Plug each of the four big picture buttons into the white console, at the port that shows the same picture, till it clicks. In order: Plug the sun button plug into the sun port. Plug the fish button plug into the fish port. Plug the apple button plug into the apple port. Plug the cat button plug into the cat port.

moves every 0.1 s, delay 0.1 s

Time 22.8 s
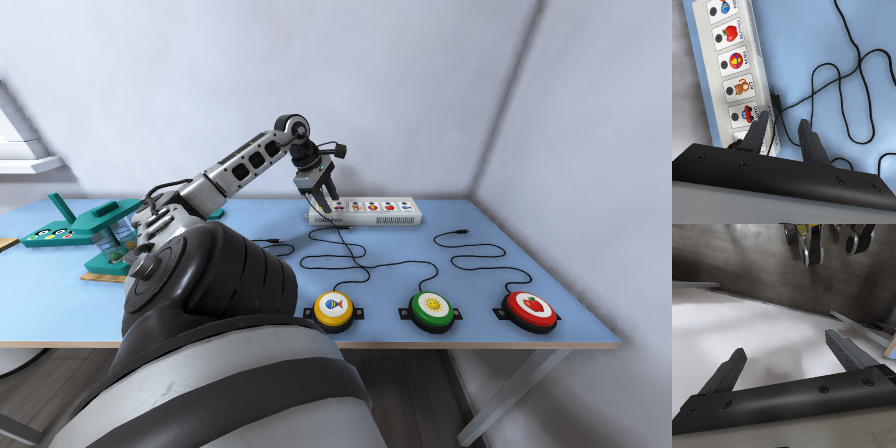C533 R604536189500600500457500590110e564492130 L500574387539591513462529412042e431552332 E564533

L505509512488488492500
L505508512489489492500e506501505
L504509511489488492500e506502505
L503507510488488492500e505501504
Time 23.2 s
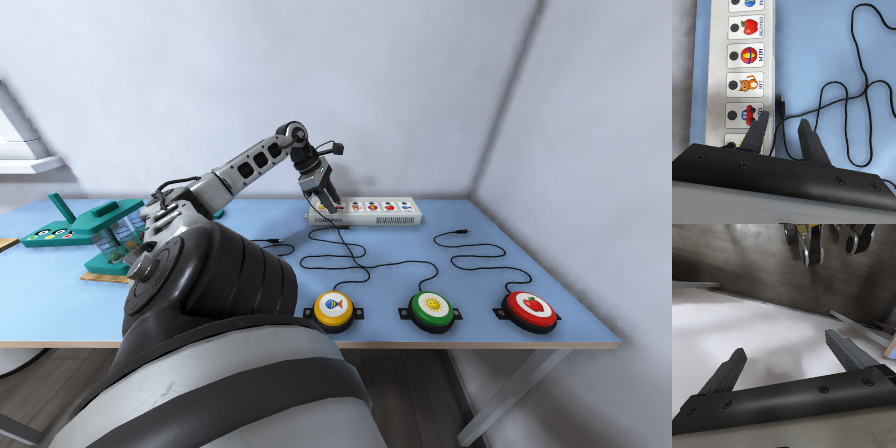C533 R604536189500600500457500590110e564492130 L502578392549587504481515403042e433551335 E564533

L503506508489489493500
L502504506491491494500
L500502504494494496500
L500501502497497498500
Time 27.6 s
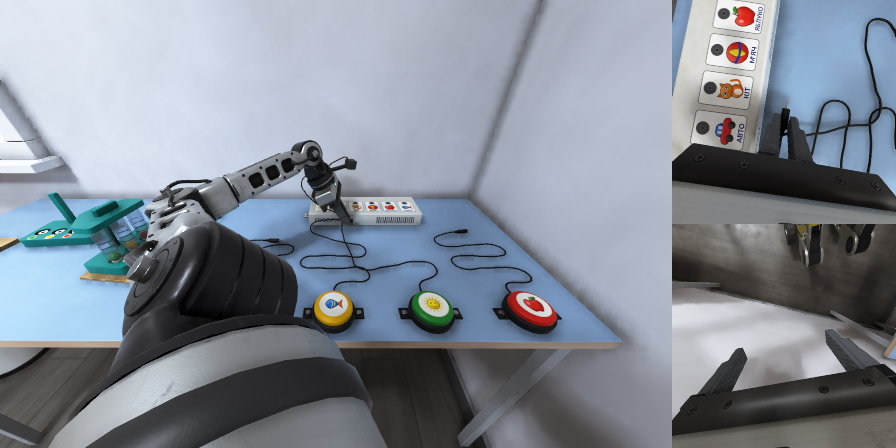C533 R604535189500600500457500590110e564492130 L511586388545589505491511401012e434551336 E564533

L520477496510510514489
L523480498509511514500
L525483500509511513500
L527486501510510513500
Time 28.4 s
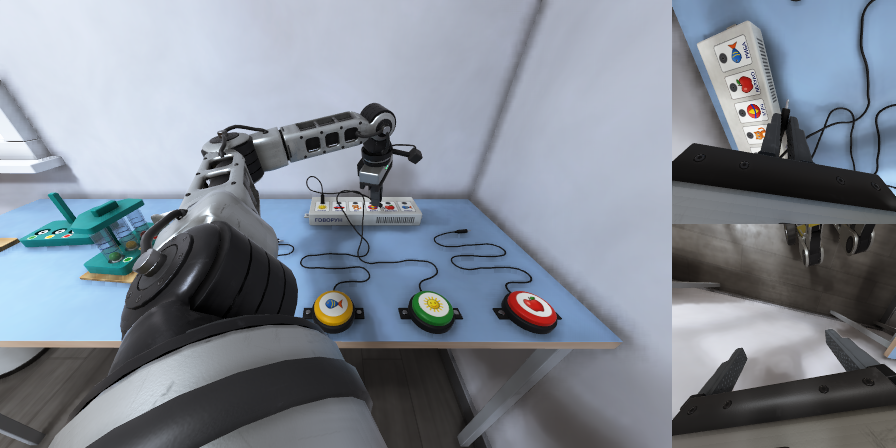C533 R604535189500600500457500590110e564492130 L532572388511596524454526415011e457531350 E564533

L529494507510511513500
L529495509510510513500
L528497510510510513500
L528497511511510513500
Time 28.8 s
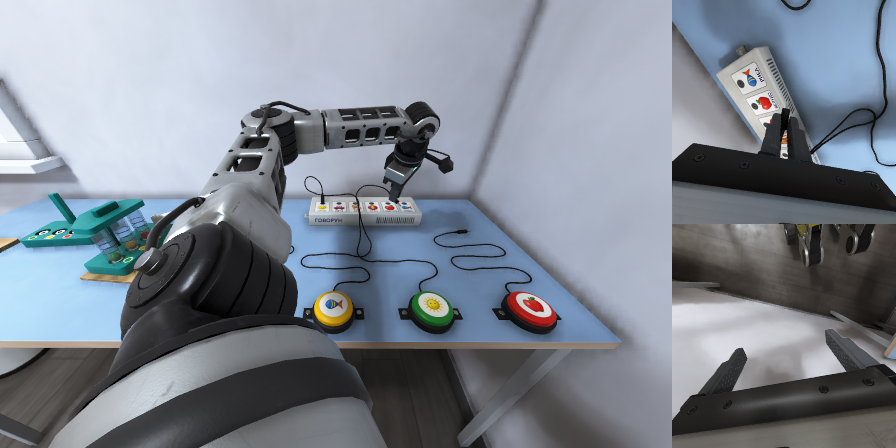C533 R604536189500600500457500590110e564492130 L544570391497593538436527428011e474522352 E564533

L527498514511511513500
L525499518510511514500
L521499521510510514500
L517500524510510513500
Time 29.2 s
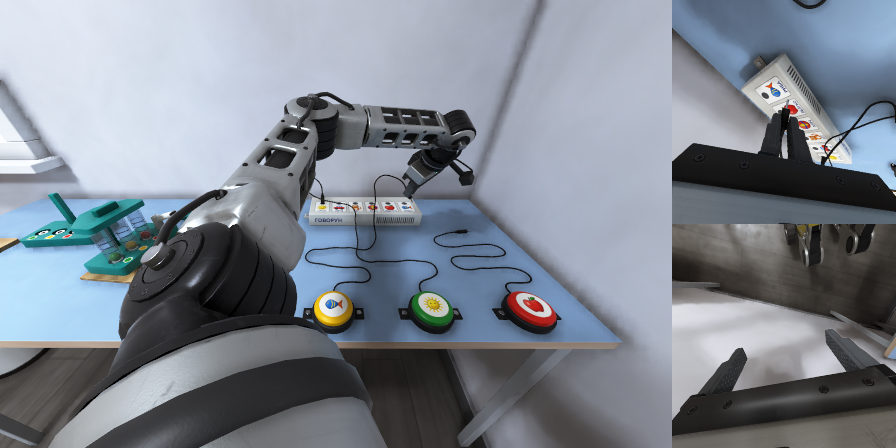C533 R604536189500600500457500590110e564492130 L555569398486584552421522443011e491518350 E564533

L512503527510511513500
L506507528510511513500
L502511527511510513500
L499513521511510513500e506514500
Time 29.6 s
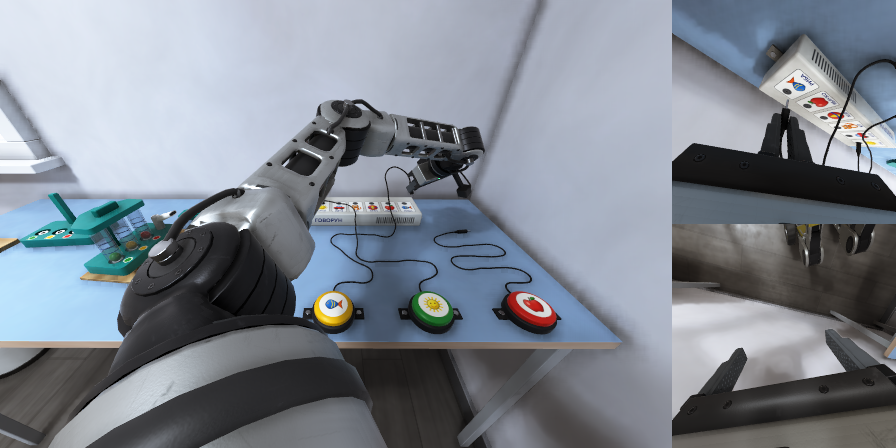C533 R604536189500600500457500590110e564492130 L560571409479572567410513459011e503520348 E564533

L498514514510510513500e500517502
L497511508507508510500e500513503
L498507504505505507500
hold
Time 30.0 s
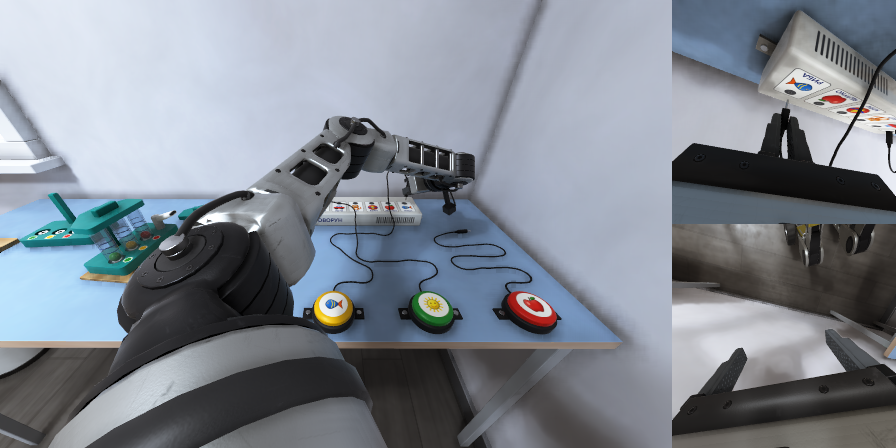C533 R604536189500600500457500590110e564492130 L559576414478559578404501472011e505525348 E564533

hold
L500500500500500500500
hold
L500501500
L500503499
L500506499
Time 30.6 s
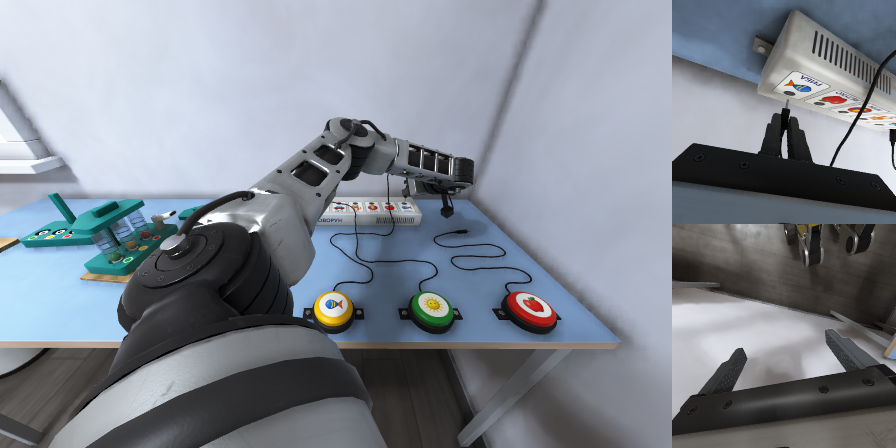C533 R604536189500600500457500590110e564492130 L559577414478557579404500473011e505526348 E564533

L500507500
L500507501
L500507500
L500507500
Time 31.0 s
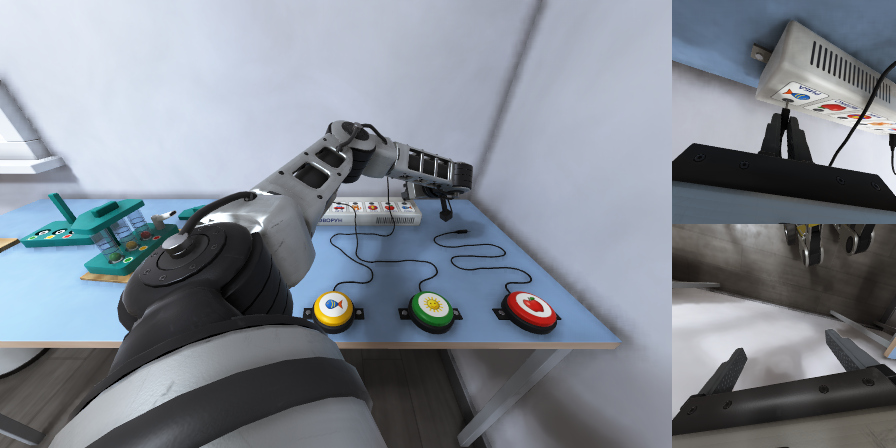C533 R604536189500600500457500590110e564492130 L559580415478557579404500473011e506527348 E564533

hold
hold
hold
L500506499
L500509499
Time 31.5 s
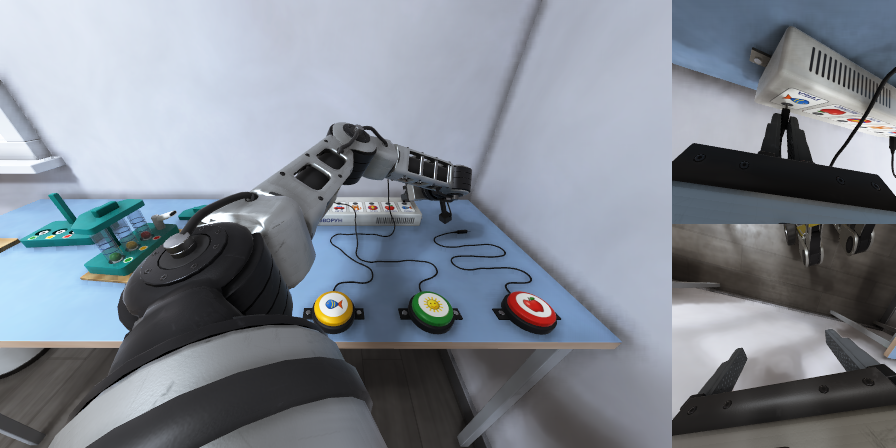C533 R604536189500600500457500590110e564492130 L559581415478557579404500473011e506528348 E564533

L500512500
L500514500
L500513500
L500515500
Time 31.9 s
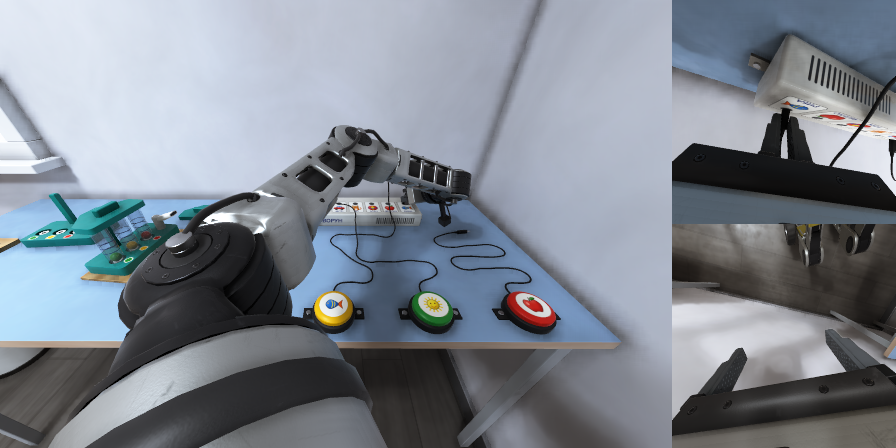C533 R604536189500600500457500590110e564492130 L559583415477556580404501472011e507529348 E564533

hold
hold
L499510500
L499505500
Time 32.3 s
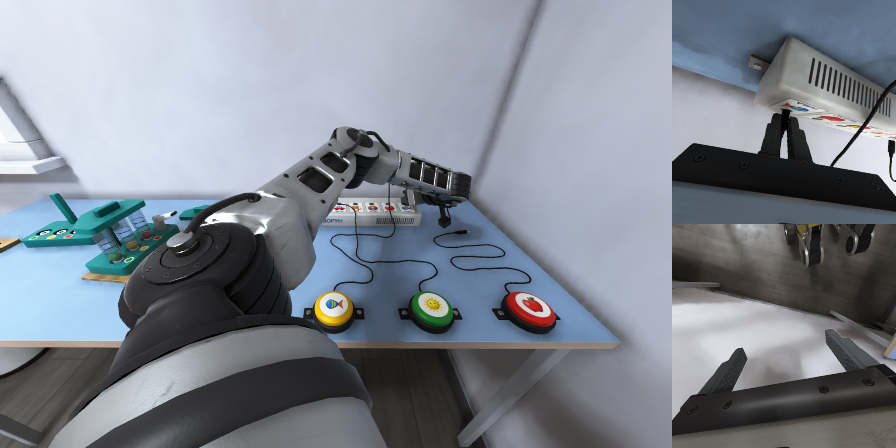C533 R604536189500600500457500590110e564493130 L559583415477555581404501472011e508530348 E564533

L499501500
L499497500
hold
L500496500
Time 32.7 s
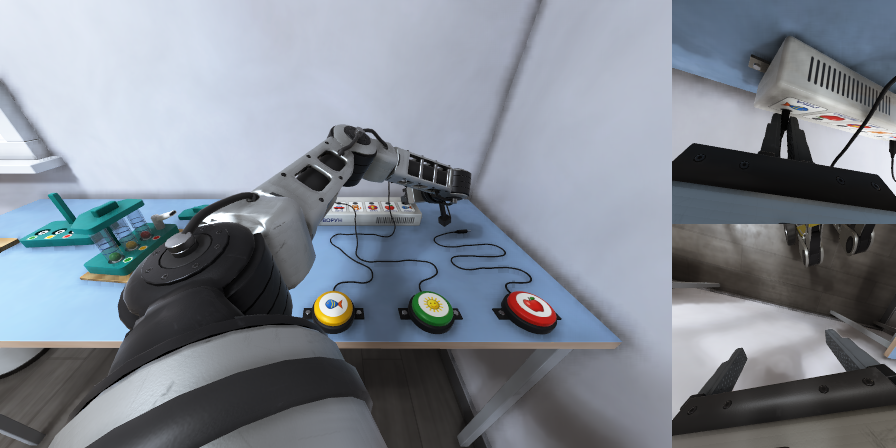C533 R604536189500600500457500590110e564492130 L559583414478557579404500473011e506529348 E564533

hold
hold
L500499500500500500500
hold
hold
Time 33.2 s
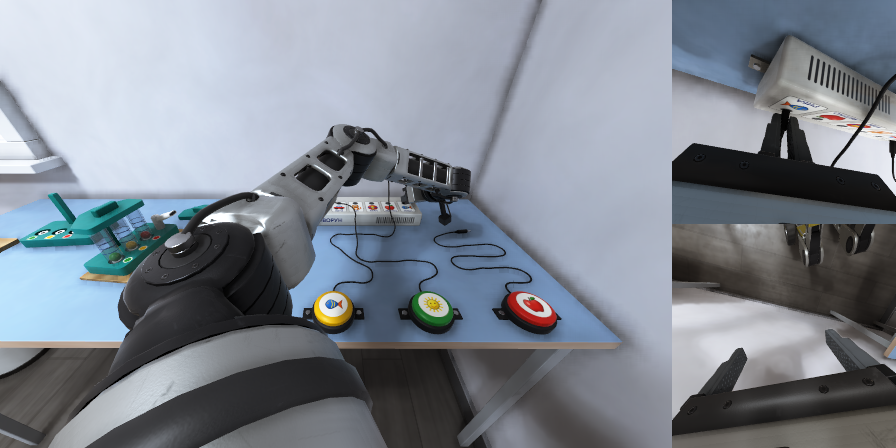C533 R604536189500600500457500590110e564492130 L559583414478558578404500473011e506529348 E564533

hold
L500500500
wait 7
L500500500500500500513
hold
hold
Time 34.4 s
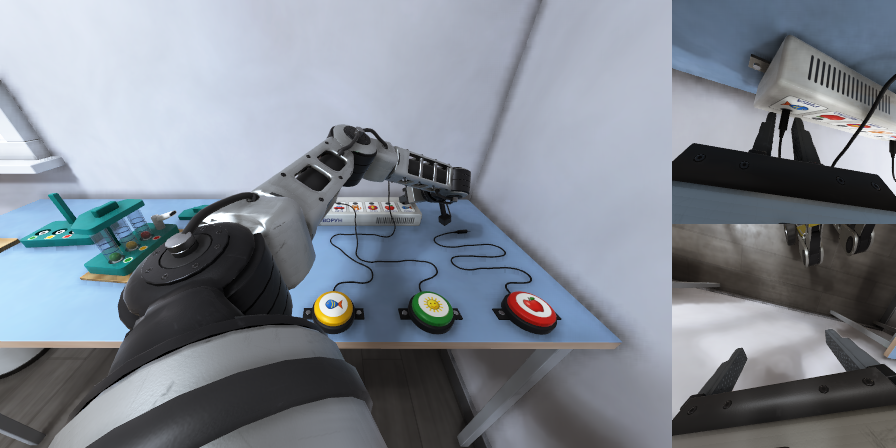C533 R604536189500600500457500590110e564492130 L559583414478558579404500473024e506529348 E564533

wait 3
L500497498500500500503
L501493495
L502491490499498498500
L504490486497496495500
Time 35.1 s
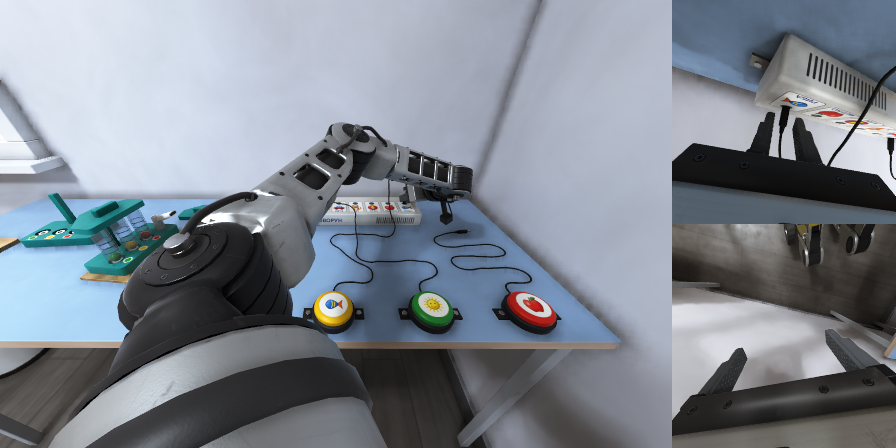C533 R604536189500600500457500590110e564492130 L559581413478558578404500473027e506528348 E564533

L505490483494493492500
L505490482492491488504
L506491482491490487500
L505491482491489487500
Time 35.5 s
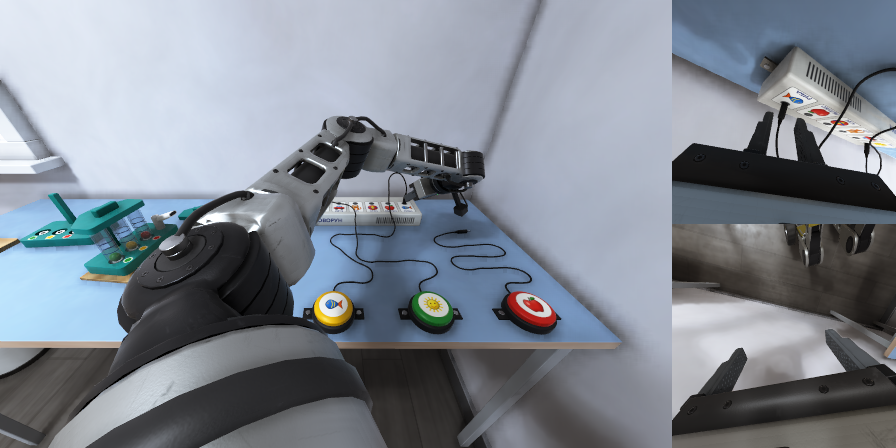C533 R604536189500600500457500590110e564492130 L561577406479568570408510462031e505525348 E564533

L506491481491489486500
L505492481491489486503
L506493481491490486500
L507494481491490487500
